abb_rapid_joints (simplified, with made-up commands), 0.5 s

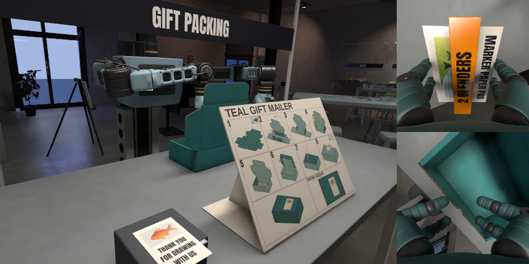R joints 85 14 -81 94 83 -95 112, 439 25 107, 4 5 -100, 84 -55 1, 38, tips 19 -27 111, 19 27 111, -19 27 111, -19 -27 111. L joints 93 65 -90 98 91 -92 92, 485 337 105, 0 1 -100, -51 -86 -1, 99, tips 19 57 132, 19 -58 132, -19 -58 132, -19 57 132. Torso joints 598. Base. Camera 1175 -595 349, -75 61 -26, 62 78 3
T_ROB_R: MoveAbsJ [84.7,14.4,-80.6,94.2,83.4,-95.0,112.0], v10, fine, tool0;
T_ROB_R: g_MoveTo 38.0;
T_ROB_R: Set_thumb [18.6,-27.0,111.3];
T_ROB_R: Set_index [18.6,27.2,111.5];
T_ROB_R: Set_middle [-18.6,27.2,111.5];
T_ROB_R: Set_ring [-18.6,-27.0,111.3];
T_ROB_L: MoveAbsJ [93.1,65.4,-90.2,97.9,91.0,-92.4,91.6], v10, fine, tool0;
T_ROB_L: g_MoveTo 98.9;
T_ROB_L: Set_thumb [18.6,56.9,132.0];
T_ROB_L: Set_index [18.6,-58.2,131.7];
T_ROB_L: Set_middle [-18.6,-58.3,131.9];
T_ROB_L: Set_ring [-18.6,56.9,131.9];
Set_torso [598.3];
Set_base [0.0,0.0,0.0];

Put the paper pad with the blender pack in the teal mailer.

T_ROB_R: MoveAbsJ [83.9,20.4,-79.6,100.0,82.0,-95.5,115.4], v50, fine, tool0;
T_ROB_R: g_MoveTo 38.1;
T_ROB_R: Set_thumb [18.6,-27.1,111.4];
T_ROB_R: Set_index [18.6,27.7,111.0];
T_ROB_R: Set_middle [-18.6,27.7,111.0];
T_ROB_L: MoveAbsJ [93.3,65.1,-90.1,98.7,91.0,-92.5,91.9], v10, fine, tool0;
T_ROB_L: g_MoveTo 84.0;
T_ROB_L: Set_thumb [18.6,35.3,134.5];
T_ROB_L: Set_index [18.6,-24.9,133.8];
T_ROB_L: Set_middle [-18.6,-24.4,133.6];
T_ROB_L: Set_ring [-18.6,24.3,133.6];
Set_base [0.1,-0.2,0.0];
